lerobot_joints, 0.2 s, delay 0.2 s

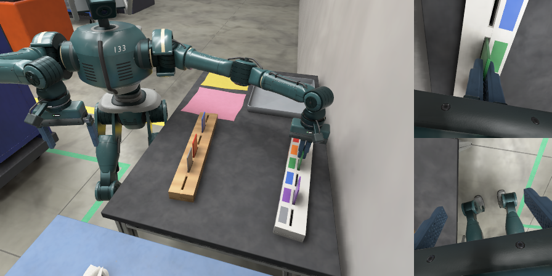R joints 105 16 -90 83 -76 96 -113, 475 -30 201, 0 0 -100, 0 -100 0, 110. L joints 77 65 -60 37 72 -96 -55, 448 667 84, 0 0 -100, -42 -91 -1, 3. Torso joints 317. Base. Camera 1057 303 654, -78 6 -62, 8 100 0
{"right_j1.pos": 105.1, "right_j2.pos": 16.3, "right_j3.pos": -89.6, "right_j4.pos": 83.0, "right_j5.pos": -76.1, "right_j6.pos": 96.3, "right_j7.pos": -112.5, "right_grip.pos": 100, "left_j1.pos": 76.5, "left_j2.pos": 64.5, "left_j3.pos": -60.2, "left_j4.pos": 37.2, "left_j5.pos": 72.3, "left_j6.pos": -95.5, "left_j7.pos": -54.9, "left_grip.pos": 3, "t1.pos": 317.3, "forward.pos": 0.0, "left.pos": 0.0, "turn_left.pos": 0.0}

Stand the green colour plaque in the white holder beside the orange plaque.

{"right_j1.pos": 105.1, "right_j2.pos": 16.3, "right_j3.pos": -89.6, "right_j4.pos": 83.0, "right_j5.pos": -76.1, "right_j6.pos": 96.3, "right_j7.pos": -112.5, "right_grip.pos": 100, "left_j1.pos": 75.5, "left_j2.pos": 64.4, "left_j3.pos": -60.0, "left_j4.pos": 37.1, "left_j5.pos": 72.7, "left_j6.pos": -94.7, "left_j7.pos": -54.9, "left_grip.pos": 16, "t1.pos": 317.3, "forward.pos": -0.2, "left.pos": 0.1, "turn_left.pos": 0.0}
